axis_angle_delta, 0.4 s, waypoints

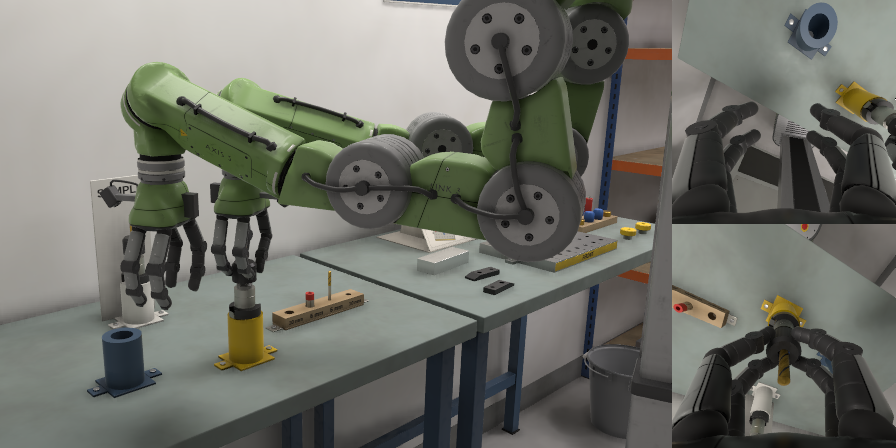R 529 51 1020, 0 0 -100, -14 99 0, 16, tips 19 -16 145, 18 16 145, -18 15 144, -18 -15 145. L 516 241 1046, 0 0 -100, 18 -98 0, 57, tips 18 37 147, 18 -37 146, -18 -36 146, -18 36 146. Base. Camera -98 909 1362, 46 -85 -25, -88 -47 1

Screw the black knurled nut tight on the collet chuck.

right position: -0.1 0.0 0.0; rotation: 0.00 0.00 -1.00 49.7; gripper: 0.1; thumb: -0.1 1.8 -0.9; index: 0.0 -2.7 -1.3; middle: 0.0 -2.5 -1.3; ring: 0.0 2.5 -1.3
left position: 0.0 0.0 0.0; rotation: 0.46 0.29 -0.84 0.1; gripper: 5.8; thumb: 0.0 0.0 0.0; index: 0.0 0.0 0.0; middle: 0.0 0.0 0.0; ring: 0.0 0.0 0.0
base: 0.0 0.0 0.0
